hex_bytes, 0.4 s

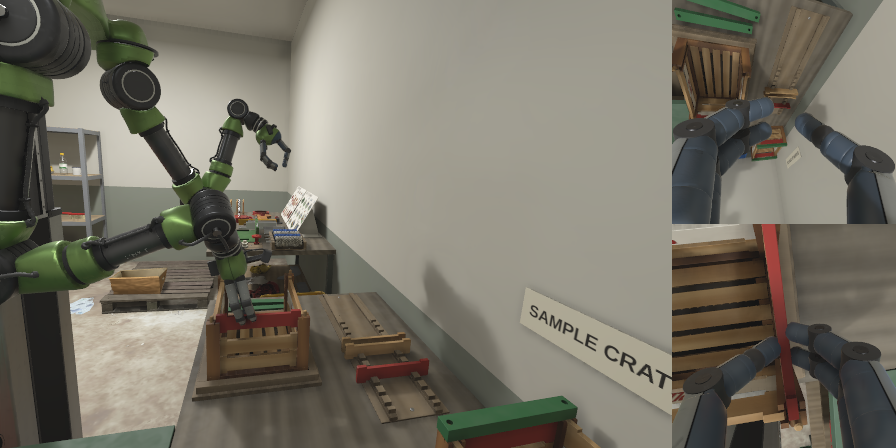R -173 331 658, 28 96 -4, 22 -11 -97, 2, tips 0 -10 144, 12 9 147, -12 10 146. L -198 19 1175, 41 85 -33, 86 -24 45, 18, tips 0 18 145, 12 -17 146, -12 -17 146. Base. Camera 490, 1 18 98, 100 -6 0

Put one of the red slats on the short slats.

7F17FA877800800800FFF800800800800800800800800800800800800800800800DB3800800800800800800800800800800800800
